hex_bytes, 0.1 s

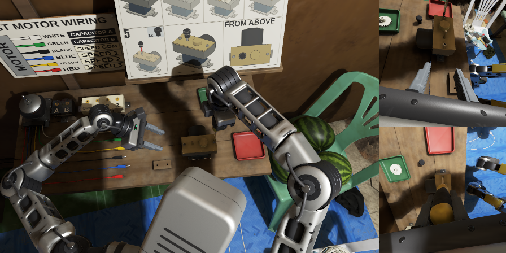R 81 846 400, 1 100 0, 25 0 -97, 29. L -97 972 393, 73 68 -5, -8 0 -100, 46. Base. Camera 1860, 0 91 41, 100 0 0

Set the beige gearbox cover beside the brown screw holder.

80280980E80B8035B3D4380080080080080080095E800800800
